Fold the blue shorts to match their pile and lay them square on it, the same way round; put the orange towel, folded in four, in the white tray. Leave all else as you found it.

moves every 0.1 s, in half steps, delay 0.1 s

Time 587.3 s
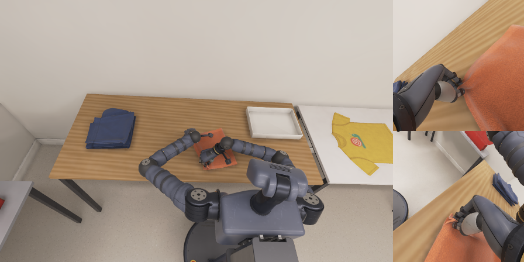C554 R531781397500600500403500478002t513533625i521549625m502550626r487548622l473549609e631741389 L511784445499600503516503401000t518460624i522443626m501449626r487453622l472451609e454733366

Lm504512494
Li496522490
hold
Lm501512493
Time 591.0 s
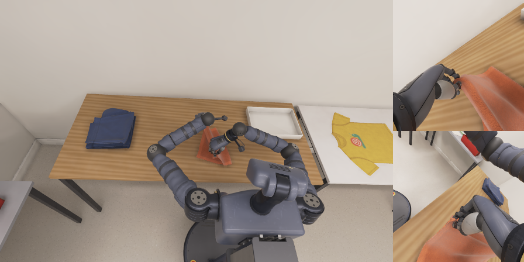C554 R543752400500600500402500478002t514534625i522550626m501550626r487548622l473549609e640727393 L526748448499600502515502401000t519441617i521424627m504459621r487453622l472451609e464720380

Li499508499
hold
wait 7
R495504497 L490504500
R491506496 L481510498
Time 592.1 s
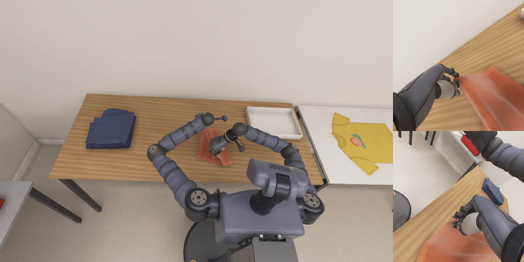C554 R543752400500600500402500478002t514534625i522550626m501551626r487548622l473549609e640727393 L526748448499600502515502401000t517435613i522421627m505462619r487453622l472451609e464720380

R487508497 L477514497
R487510497 L475516497
R487512497 L473520498
R485512497 L475520497
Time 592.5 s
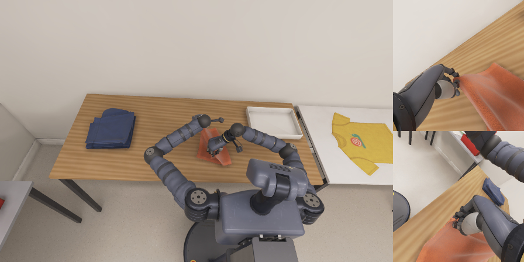C554 R540754400500600500402500478001t514534625i522550626m501551626r487548622l473549609e638728394 L521752447499600502516502401000t517435613i522421627m505462619r487453622l472451609e461722377

R485514497 L472522496
R485514497 L470526494
R483516496 L470528494
R483516496 L472530494
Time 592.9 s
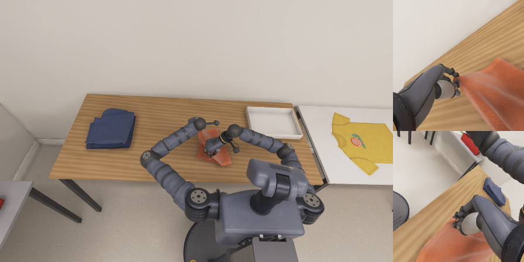C554 R536756400500600500402500478001t514534625i522550626m501550626r487548622l473549609e635729394 L515757446499600502516502401000t517435613i522420627m505462619r487453622l472451609e456724372

R483518498 L472532494e478502476
R483518498 L472532494
R485518497 L474532494
R485516499 L476532495
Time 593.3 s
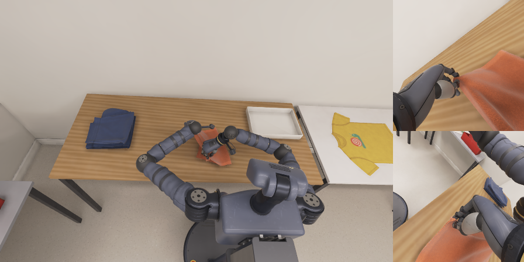C554 R533759400500600500403500478001t514534625i522550626m501550626r487548622l473549609e631730394 L510763445499600502516502401000t517434613i522420627m505462619r487453622l472451609e452725367

R487516499 L480532494
R487516499 L480530494
R489514498 L483526496
R491514498 L485526495
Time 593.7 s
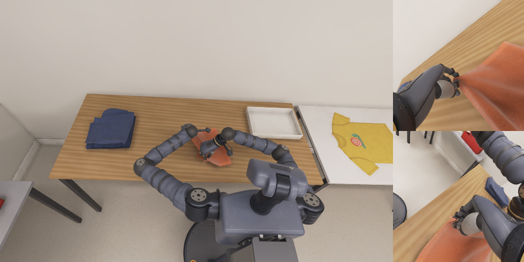C554 R530763400500600500403500478001t514534625i522550626m501551626r487548622l473549609e629732393 L505771443499600502516502401000t517434613i522420627m505462619r487453622l472451609e450727363

R492512500 L487524495
R492510500 L489522496
R496506499 L494512499
hold
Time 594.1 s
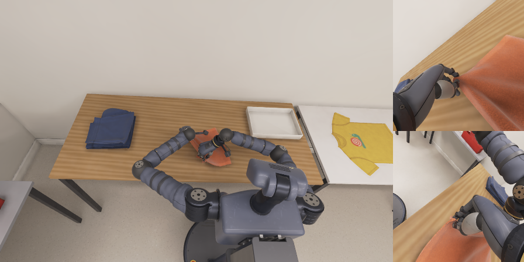C554 R528766400500600500403500478001t514534625i522550626m501551626r487547622l473549609e627733393 L502776443499600502516502401000t517434613i522420627m505462619r487453622l472451609e448728361

L500500500
hold
hold
Lt498529510i499519498m499475506r499484500l500487500
L500498502t498559511i499513498m498466507r499472502l499476501
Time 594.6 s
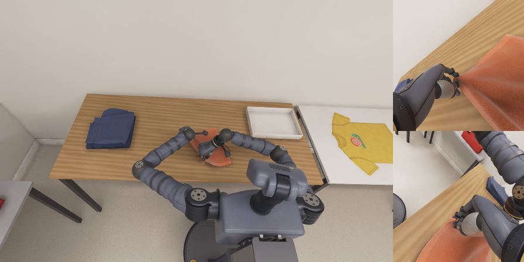C554 R528766400500600500403500478001t514534625i522550626m501551626r487547622l473549609e627733393 L502776443499600502516502401000t517434613i522420627m505462619r487453622l472451609e448728361

L498498502t499572507i499502498m499461505r498469500l500471500
L498498502t502558498i499488499m501468501r501480500l500478500
L498496502t500516498i499487499m502473498r502489499l500484499
L498496502t499491501i499488499m503482497r502493499l501492499
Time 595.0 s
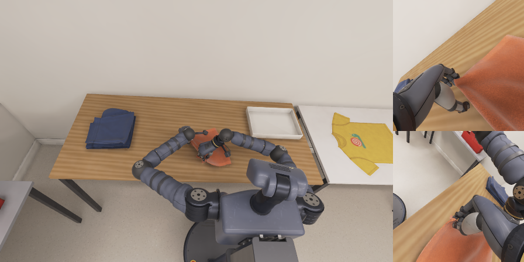C554 R528766400500600500403500478001t514534625i522550626m501551626r487547622l473549609e627733393 L502776443499600502516502401065t516503623i521425625m503422626r486421622l472421610e448728361

L498496502t498486503i499491499l501496499
L498496502t500490502i499495500m502495500l501498500
L498496502t500495500m501499501
L498498502t500497500m501502501
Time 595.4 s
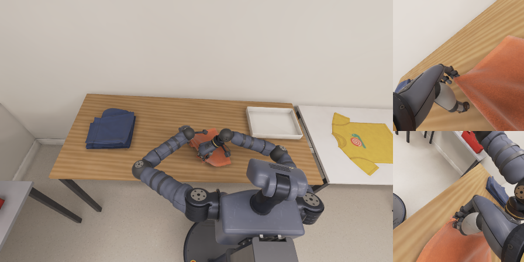C554 R528766400500600500403500478001t514534625i522550626m501551626r487547622l473549609e627733393 L502775443499600502516502401071t515494624i521412624m505405623r488415621l472412609e448728361

L498498502i499500500m500505501
L498498502i499500500m500506501
Li499500500m500506501
Lm500506501
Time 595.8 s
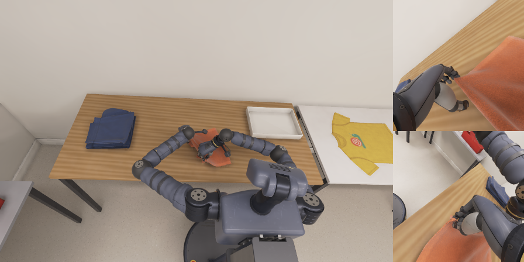C554 R528766400500600500403500478001t514534625i522550626m501551626r487547622l473549609e627733393 L501775444499600502516502401066t515492624i521414625m504408624r488414621l472412609e448728361

Lm501506501
Lm501505501
Li499499501m501505501
Lt500498500i499502501m500504500r500503500l500502500
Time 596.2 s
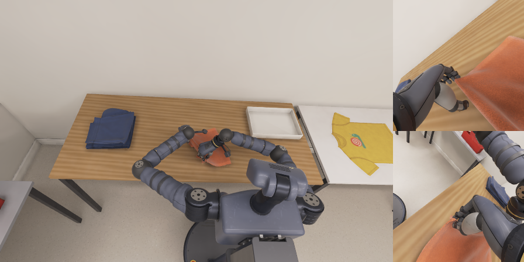C554 R528766400500600500403500478001t514534625i522550626m501550626r487547622l473549609e627733393 L501775444499600502516502401063t515492624i521415625m504413626r488414621l472412609e448728361

L500498502t500495500i500505500m500506499r500505500l500504500
L499498504i500503499m500506499r500505500l500504500
L499500506t500495500i500504500m500506500r500505500l500504500
L499500506t500496500i500505500m500505500r500505500l500504500
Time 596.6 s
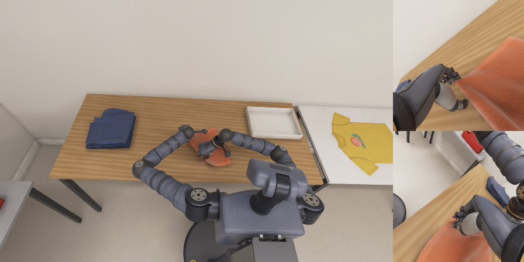C554 R528766400500600500403500478001t514534625i522550626m501550626r487547622l473549609e627733393 L501774445499600502516502401054t515488624i521420625m504418625r488419621l473416610e448728361

L499500506t500496500i500505500m500505500r500505500
L499500506t500496500i500505500m501506500r500505500l500503500
L499500506t500496500i500505500m501506500r500505500l500503500
L499498506t500496500i500505500m500506500r500505500l500503500
